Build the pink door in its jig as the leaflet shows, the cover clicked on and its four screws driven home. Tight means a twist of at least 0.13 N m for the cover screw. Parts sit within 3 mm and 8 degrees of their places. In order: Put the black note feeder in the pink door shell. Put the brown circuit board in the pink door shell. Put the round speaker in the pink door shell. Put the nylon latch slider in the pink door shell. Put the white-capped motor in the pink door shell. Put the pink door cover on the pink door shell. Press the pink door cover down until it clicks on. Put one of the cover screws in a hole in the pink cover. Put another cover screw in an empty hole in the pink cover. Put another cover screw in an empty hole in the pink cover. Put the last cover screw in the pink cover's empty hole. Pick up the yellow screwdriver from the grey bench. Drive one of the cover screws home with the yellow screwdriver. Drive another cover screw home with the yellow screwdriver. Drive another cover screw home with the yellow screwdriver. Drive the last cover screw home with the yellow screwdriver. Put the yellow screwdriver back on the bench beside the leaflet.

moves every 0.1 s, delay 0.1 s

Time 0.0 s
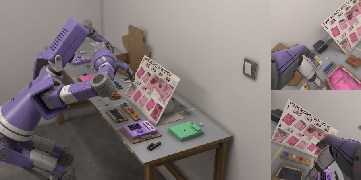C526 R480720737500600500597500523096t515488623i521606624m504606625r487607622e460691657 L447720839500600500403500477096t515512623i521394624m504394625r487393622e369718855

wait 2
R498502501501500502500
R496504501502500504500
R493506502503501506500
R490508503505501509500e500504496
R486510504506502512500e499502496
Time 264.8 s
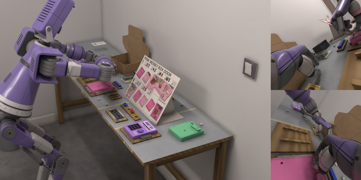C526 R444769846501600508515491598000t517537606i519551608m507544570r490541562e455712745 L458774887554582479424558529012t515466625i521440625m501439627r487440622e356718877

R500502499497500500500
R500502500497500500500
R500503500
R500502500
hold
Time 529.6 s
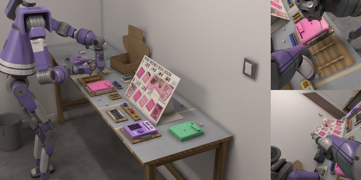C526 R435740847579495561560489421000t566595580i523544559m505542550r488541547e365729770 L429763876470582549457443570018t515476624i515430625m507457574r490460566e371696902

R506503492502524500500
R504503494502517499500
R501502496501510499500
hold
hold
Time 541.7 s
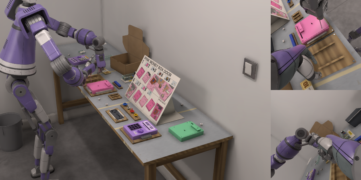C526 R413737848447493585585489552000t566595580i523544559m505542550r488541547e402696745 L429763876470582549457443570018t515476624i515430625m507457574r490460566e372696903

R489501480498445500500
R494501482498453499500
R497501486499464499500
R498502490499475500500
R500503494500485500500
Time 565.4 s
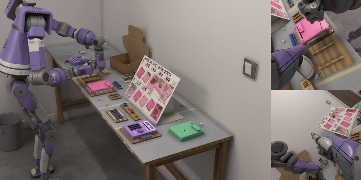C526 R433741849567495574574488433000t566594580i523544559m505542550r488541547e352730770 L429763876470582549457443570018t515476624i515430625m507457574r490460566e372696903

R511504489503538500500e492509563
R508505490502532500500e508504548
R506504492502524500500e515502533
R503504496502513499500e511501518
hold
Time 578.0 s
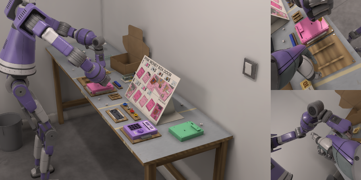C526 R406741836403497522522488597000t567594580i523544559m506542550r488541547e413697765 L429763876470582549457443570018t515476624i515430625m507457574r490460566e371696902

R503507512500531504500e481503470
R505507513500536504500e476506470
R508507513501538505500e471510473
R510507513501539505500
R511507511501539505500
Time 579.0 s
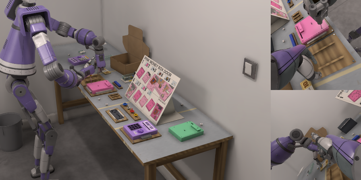C526 R421741852498496600599487501000t566594580i523544559m506542550r488541547e374715746 L429763876470582549457443570018t515476624i515430625m507457574r490460566e371696903

R517508499503540502500e445536541
R517508497503542502500e447534553
R516508494504542502500e455528561
R516507492504542501500e471521565
R515507490504541500500e488514564
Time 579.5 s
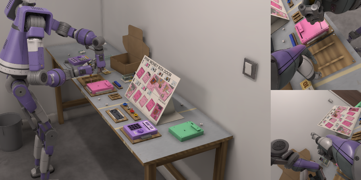C526 R432741850565496576575487435000t567594580i523544559m506542550r488541547e350730771 L429763876470582549457443570018t515476624i515430625m507457574r490460566e371696903

R513507489504539500500e498509563
R509507489504532500500e507505550
R506507491504525499500e515502536
R503507494504515498500e514501520
Re507500510
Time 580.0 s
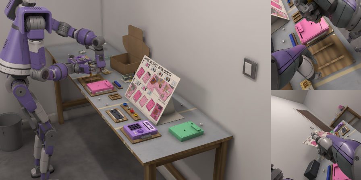C526 R439741843595497530529487405000t567594580i523544559m506542550r488541547e353732791 L429763876470582549457443570018t515476624i515430625m507457574r490460566e371696903

R500507499
hold
R500506499
R498498497
R497491496503498497500
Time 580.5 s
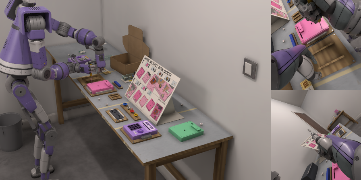C526 R439741842596497528527488405000t567594580i523544559m505542550r488541547e352732791 L429764876470582549457443570018t515476624i515430625m507457574r490460566e371696903

R495489501503486497500
R493492508502471498500
R487497512501456499500e517487426
R482499514501446499500e535475414
R477500512500440499500e551461416
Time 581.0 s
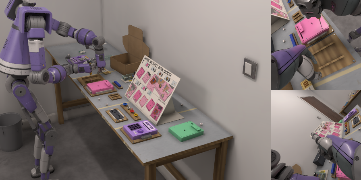C526 R434737847573494568568490427000t566594580i523544559m505542550r488541547e354730772 L429763876470582549457443570018t515476624i515430625m507457574r490460566e372696903

R475500508500439499500e564451431
R476500501500443500500e569447453
R478502496499445500500e569447474
R481502492499447500500e565452493
R483501488499448500500
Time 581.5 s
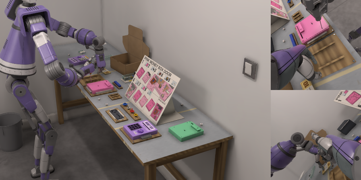C526 R416737850470492595595488529000t566594580i523544559m505542550r488541547e392702742 L430763876470582549457443570018t515476624i515430625m507457574r490460566e372696903

R485502485499448500500
R486501482499444500500
R489501480498446500500
R494501482498455499500
R497501486499466499500
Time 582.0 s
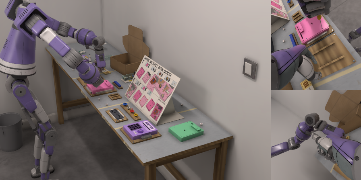C526 R408738839407493536536489592000t566594580i523544559m505542550r488541547e412695759 L430763876470582549457443570018t515476624i515430625m507457574r490460566e372696903

R498502491499476500500
R500503495500485500500
R500502498
hold
hold
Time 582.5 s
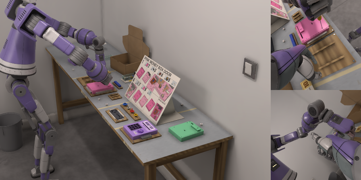C526 R407739835401493513514489599000t566594580i523544559m505542550r488541547e416696769 L429763876470582549457443570018t515476624i515430625m507457574r490460566e372696903

hold
R500502500
R500504500
R498509499
R496512498
R496509501499506500500
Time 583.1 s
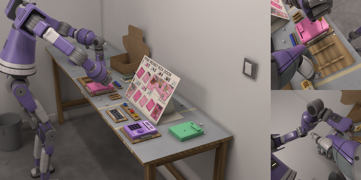C526 R407741835401494513513489598000t566594580i523544559m505542550r488541547e415697770 L429763876470582549457443570018t515476624i515430625m507457574r490460566e372696903

R497508504498514501500
R500508507499521502500
R502507510499527503500
R503507511500532504500e481503469
R505507513501536505500
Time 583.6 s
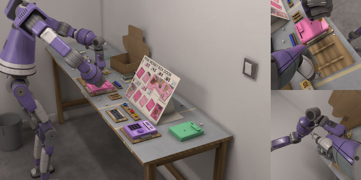C526 R407741841413497550550487586000t567594580i523544559m506542550r488541547e409696755 L429764876470582549457443570018t515476624i515430625m507457574r490460566e371696902

R508507513501538505500
R510507513500539505500
R512507511501540505500
R514507510502541504500
R515507508502542504500
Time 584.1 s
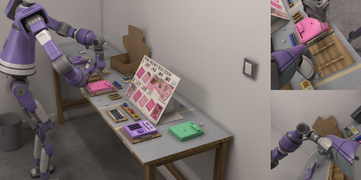C526 R415741850465496594593486534000t567594580i523544559m506542550r488541547e392704743 L429763876470582549457443570018t515476624i515430625m507457574r490460566e372696903

R516508506502542504500
R517507504503542504500e441542520
R517507502503540503500e445539530
R515507500504534503500e453533535
R512507499504527503500e464524533
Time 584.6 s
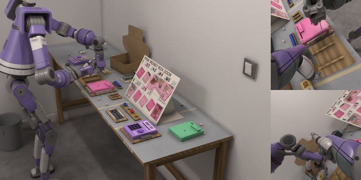C526 R426741852527496596595486472000t567594580i523544559m506542550r488541547e369719749 L429763876470582549457443570018t515476624i515430625m507457574r490460566e372696903

R507507499504516502500
R502507499504506502500
hold
hold
R499498497
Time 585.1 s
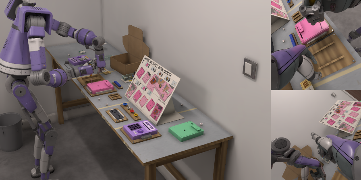C526 R429741852545497589588488455000t567594580i523544559m506542550r488541547e359725757 L429763876470582549457443570018t515476624i515430625m507457574r490460566e372696903

R499491494505498500500
R495488496505486499500
R489490501503472499500
R483496501501459500500
R480499498501451500500
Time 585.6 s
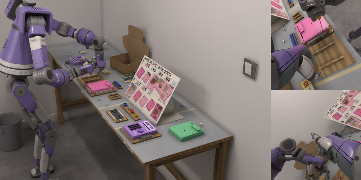C526 R424737851520494598597489480000t566594580i523544559m505542550r488541547e366719749 L429763876470582549457443570018t515476624i515430625m507457574r490460566e372696903

R481501493500449500500
R483502489499449500500
R484501486499448500500
R485501481499443500500
R487501479498444500500
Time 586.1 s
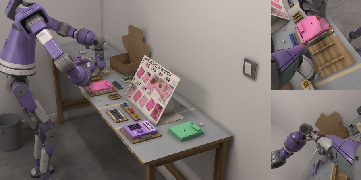C526 R411737845427493568568488572000t566594580i523544559m505542550r488541547e404696748 L429763876470582549457443570018t515476624i515430625m507457574r490460566e372696903

R492501481498450500500
R496501485499461500500
R498503490500474500500
R499503495500485499500
R499502498500493499500
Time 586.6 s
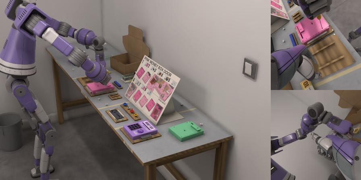C526 R407739835401494515515490598000t566594580i523544559m505542550r488541547e415697767 L429763876470582549457443570018t515476624i515430625m507457574r490460566e372696903

hold
hold
hold
R500502500
R500504500
R497509498500500501500
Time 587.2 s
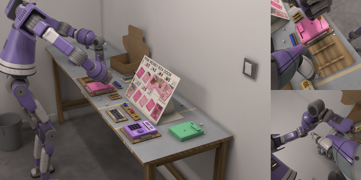C526 R407740835401494513513490599000t566594580i523544559m505542550r488541547e415697769 L429763876470582549457443570018t515476624i515430625m507457574r490460566e372696903

R495512497500501501500
R497509500500506500500
R498509503499513501500
R499508508499521503500e490501476
R501508511499527504500
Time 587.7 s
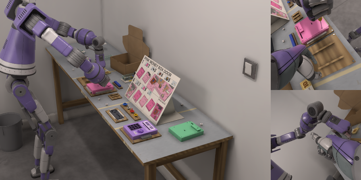C526 R406741837404497529529488595000t567594580i523544559m506542550r488541547e412697762 L429764876470582549457443570018t515476624i515430625m507457574r490460566e371696902

R503507512499531504500
R503507511500530505500
R502507506500520505500
hold
R500507500
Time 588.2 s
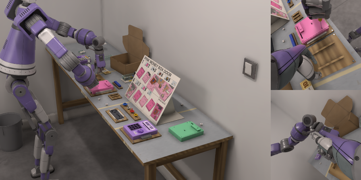C526 R408742843422498563562487577000t567594580i523544559m506542550r488541547e406697750 L429763876470582549457443570018t515476624i515430625m507457574r490460566e372696903

R500507499
R500507499501502505500
R501507502501508505500
R502507505501515505500
R504507507502522505500
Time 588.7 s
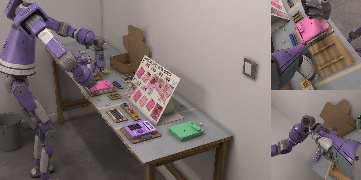C526 R409742845427498568568488572000t567594580i523544559m506542550r488541547e405697749 L429763876470582549457443570018t515476624i515430625m507457574r490460566e372696903

R506507509502528505500
R508507510502531505500
R509507509503530505500
R508507506503526505500
R506507504502520505500
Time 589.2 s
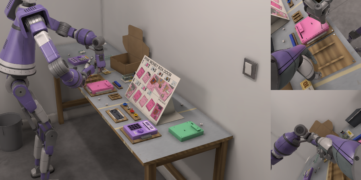C526 R415741851467497594594487532000t567594580i523544559m506542550r488541547e391704743 L429763876470582549457443570018t515476624i515430625m507457574r490460566e372696903

R503508501502512504500
R500507500503505504500
R499507499
hold
R499506499
R502499497
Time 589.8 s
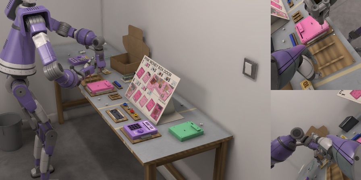C526 R417741852480497598597487519000t567594580i523544559m506542550r488541547e384709743 L429763876470582549457443570018t515476624i515430625m507457574r490460566e372696903

R505491495503499503500
R500488495504488502500
R492490494503473501500
R488497490501460501500
R487500486500452501500
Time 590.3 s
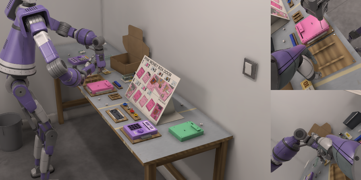C526 R414737849456494590590489543000t567594580i523544559m505542550r488541547e397699743 L429763876470582549457443570018t515476624i515430625m507457574r490460566e372696903

R488501482499449501500
R490502481498452500500
R494501484499459500500
R497501487499468500500
R499502491500478500500
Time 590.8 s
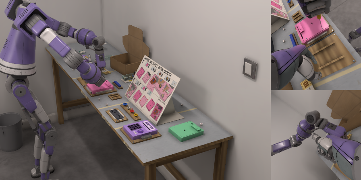C526 R408738838405493531531490594000t567594580i523544559m505542550r488541547e413696762 L430763876470582549457443570018t515476624i515430625m507457574r490460566e372696903

R499504494500485500500
R499503497500492499500
R500501499500497499500
R500500500
hold
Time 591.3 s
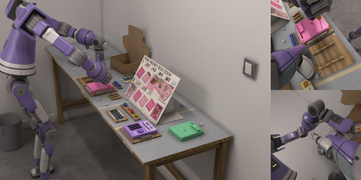C526 R407739835401494513513490599000t567594580i523544559m505542550r488541547e415697768 L429763876470582549457443570018t515476624i515430625m507457574r490460566e372696903

hold
R500502500
R499504500
R498506499
R498507499500501501500
R499505502500506501500
